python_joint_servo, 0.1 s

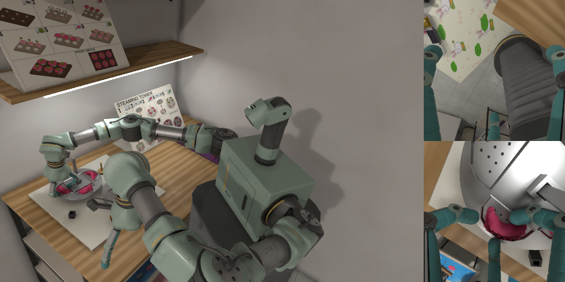R joints 90 39 -102 46 -118 93 34, 641 -458 879, 7 -14 -99, -58 80 -15, 44, tips 0 -30 133, 26 15 133, -26 15 132. L joints 113 20 -87 97 -108 120 -52, 450 49 1105, 0 0 -100, 0 -100 0, 142, tips 0 82 147, 71 -41 147, -71 -41 147. Torso joints 335. Base. Camera 522 495 1721, -43 -72 -55, -89 43 13
right.servo_j([1.573, 0.686, -1.781, 0.808, -2.062, 1.628, 0.596])
right.gripper.move(0.044)
right.move_thumb(0.000, -0.030, 0.133)
right.move_index(0.026, 0.015, 0.133)
right.move_middle(-0.026, 0.015, 0.132)
left.servo_j([1.968, 0.353, -1.524, 1.701, -1.893, 2.098, -0.905])
left.gripper.move(0.142)
left.move_thumb(0.000, 0.082, 0.147)
left.move_index(0.071, -0.041, 0.147)
left.move_middle(-0.071, -0.041, 0.147)
torso.move(0.335)
base.move(0.000, 0.000, 0.000)

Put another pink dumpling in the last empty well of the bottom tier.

right.servo_j([1.604, 0.693, -1.791, 0.825, -2.067, 1.659, 0.590])
right.gripper.move(0.046)
right.move_thumb(0.000, -0.031, 0.133)
right.move_index(0.026, 0.016, 0.133)
right.move_middle(-0.026, 0.015, 0.133)
